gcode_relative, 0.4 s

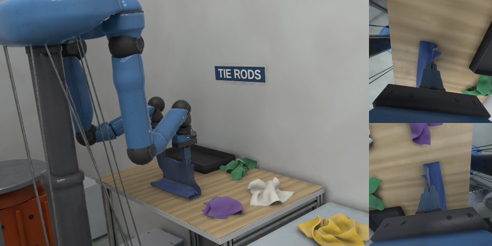R 375 -83 1004, 0 0 -100, -100 2 0, 2. L 375 98 1005, 0 0 -100, 100 -1 0, 2. Base. Camera -632 -1452 1544, 58 78 -22, 79 -61 -9

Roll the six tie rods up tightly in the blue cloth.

T1 G91 G1 X-25.5 Y-0.2 Z-5.7 A0.0 B0.0 C0.0 S4.3
T2 G91 G1 X-26.1 Y-0.3 Z-5.0 A0.0 B0.0 C0.0 S4.3
